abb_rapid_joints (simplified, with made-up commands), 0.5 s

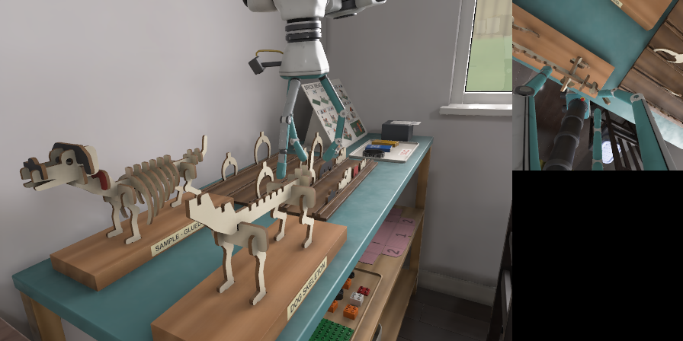R joints 86 51 -94 114 -96 87 1, 413 -166 176, -2 -4 -100, -47 -88 4, 86, tips 0 -104 197, 6 4 199, -33 19 200. Torso joints 457. Base. Camera 471 459 342, 6 -95 -29, -100 -4 -5
MoveAbsJ [85.8,51.3,-93.6,114.2,-95.7,87.1,1.3], v10, fine, tool0;
g_MoveTo 86.3;
Set_thumb [0.0,-103.8,196.9];
Set_index [6.0,3.7,198.7];
Set_middle [-32.9,18.7,199.7];
Set_torso [457.5];
Set_base [0.0,0.0,0.0];

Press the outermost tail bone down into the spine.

MoveAbsJ [85.7,51.0,-95.4,114.0,-96.3,85.9,3.4], v20, fine, tool0;
g_MoveTo 87.3;
Set_thumb [0.0,-103.2,197.4];
Set_index [7.6,4.8,199.6];
Set_middle [-33.1,18.7,199.7];
Set_base [0.0,0.1,0.0];
